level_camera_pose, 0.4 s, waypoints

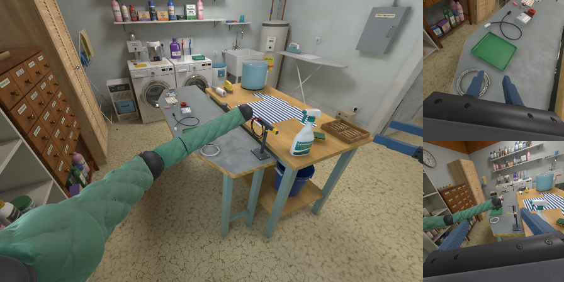R 453 258 389, -59 7 80, 81 2 59, 110. L 45 549 897, -53 67 53, 70 0 71, 40. Camera 1509, 0 59 81, 100 0 0
R613564347441507580581502559110 L511637474447567553570500571040

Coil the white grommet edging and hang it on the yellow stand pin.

L502664480437567539552500585040
